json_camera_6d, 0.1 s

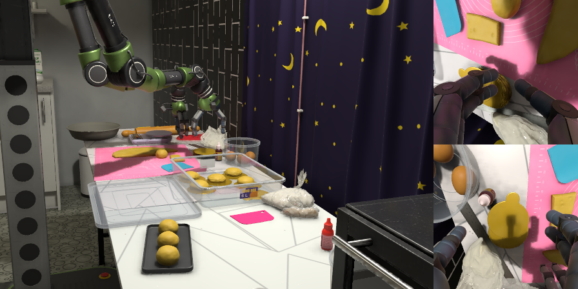R -32 -54 1848, -1 98 22, -95 6 -31, 104, tips 0 -61 145, 12 59 147, -12 60 147. L -147 -46 1953, 17 96 -21, -35 25 90, 20, tips 0 20 146, 12 -18 146, -12 -18 146. Base. Camera 1232, 1 -97 -22
{"right": {"position": [-0.032, -0.054, 1.848], "rotation": [0.312, 0.213, -0.926, -0.950, 0.055, -0.307], "gripper": 0.104, "thumb": [0.000, -0.061, 0.145], "index": [0.012, 0.059, 0.147], "middle": [-0.012, 0.060, 0.147]}, "left": {"position": [-0.147, -0.046, 1.953], "rotation": [-0.920, 0.078, -0.383, -0.353, 0.254, 0.900], "gripper": 0.020, "thumb": [0.000, 0.020, 0.146], "index": [0.012, -0.018, 0.146], "middle": [-0.012, -0.018, 0.146]}, "base": [0.000, 0.000, 0.000]}

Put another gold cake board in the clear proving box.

{"right": {"position": [-0.042, -0.047, 1.877], "rotation": [0.352, 0.210, -0.912, -0.936, 0.064, -0.347], "gripper": 0.104, "thumb": [0.000, -0.062, 0.145], "index": [0.012, 0.060, 0.147], "middle": [-0.012, 0.060, 0.147]}, "left": {"position": [-0.147, -0.046, 1.953], "rotation": [-0.920, 0.078, -0.383, -0.353, 0.254, 0.900], "gripper": 0.020, "thumb": [0.000, 0.019, 0.146], "index": [0.012, -0.018, 0.146], "middle": [-0.012, -0.018, 0.146]}, "base": [0.000, 0.000, 0.000]}
